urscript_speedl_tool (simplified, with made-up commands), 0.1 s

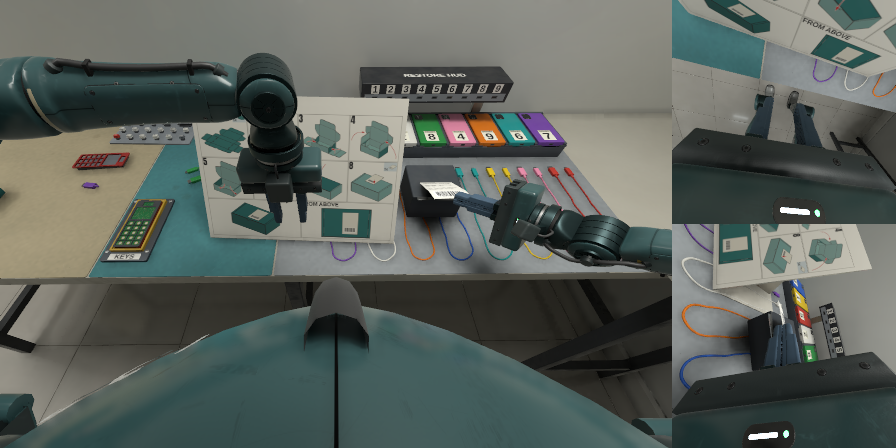R 246 406 378, -68 29 68, -2 -92 38, 0. L -76 363 304, 0 100 0, 100 0 3, 30. Base. Head 0 52. Camera 537, 0 79 61, 100 0 0

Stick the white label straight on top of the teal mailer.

right: speedl(in_tool([0.201, -0.028, -0.105, -0.17, -0.01, -0.15]), a=5)
right: rq_move(255)
left: speedl(in_tool([0.000, 0.000, 0.000, 0.00, 0.00, 0.00]), a=5)
left: rq_move(186)
set_base([0.000, 0.000, 0.00])
set_head([0.00, 0.00])
